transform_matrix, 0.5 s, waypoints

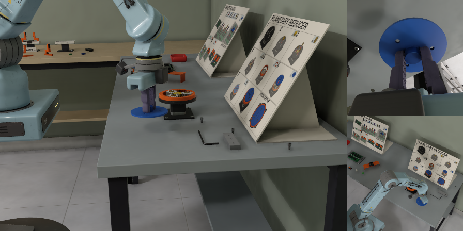R 494 -260 70, 1 -1 -100, -48 -88 1, 21. Camera 469 -1267 349, 8 95 -29, 100 -9 -2
matrix: 0.878 -0.478 0.006 0.494 -0.478 -0.878 -0.011 -0.260 0.010 0.006 -1.000 0.070; gripper: 0.021

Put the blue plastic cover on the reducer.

matrix: 0.847 -0.531 0.009 0.555 -0.531 -0.847 -0.004 -0.154 0.010 -0.002 -1.000 0.100; gripper: 0.000
